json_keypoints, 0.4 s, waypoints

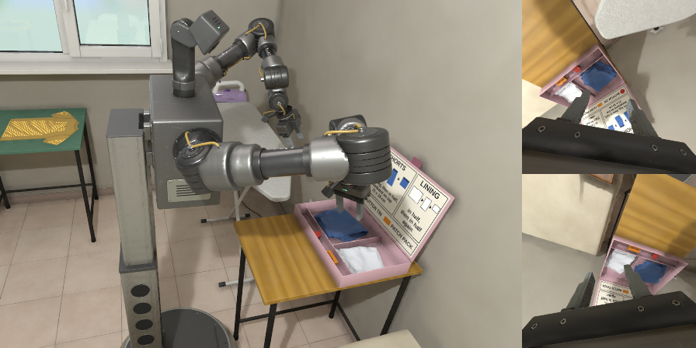R 516 -238 371, 26 2 -96, -56 82 -13, 53. L 495 203 379, 47 0 -88, 63 71 33, 65. Base. Camera -33 -1035 1049, 26 81 -53, 96 -25 9
{"right": {"points": [485.0, -240.7, 487.0, 536.8, -267.6, 375.9, 496.1, -207.9, 366.4]}, "left": {"points": [439.0, 203.5, 485.4, 522.0, 232.9, 393.5, 468.8, 172.9, 365.5]}, "base": [0.0, 0.0, 0.000]}

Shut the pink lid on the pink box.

{"right": {"points": [485.9, -244.8, 485.7, 537.4, -271.4, 374.5, 496.8, -211.7, 365.2]}, "left": {"points": [441.4, 199.4, 485.0, 524.3, 228.8, 393.0, 471.0, 169.0, 365.0]}, "base": [-6.8, 0.9, -0.213]}
